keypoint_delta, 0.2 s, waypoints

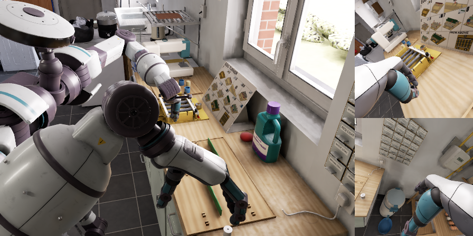R 45 444 398, 0 100 0, 99 0 -17, 119, tips 21 -14 152, 30 130 154, 6 130 155. L -4 819 1352, 0 100 -1, -6 -1 -100, 7, tips 22 -43 153, 30 -70 154, 5 -70 154. Base. Camera 922, 0 52 85, 100 -1 0

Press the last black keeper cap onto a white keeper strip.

R499499500500500500500500500t500500500i500500500m500500500 L482492548499501509498500495t500491497i500505498m501504498 B499500500
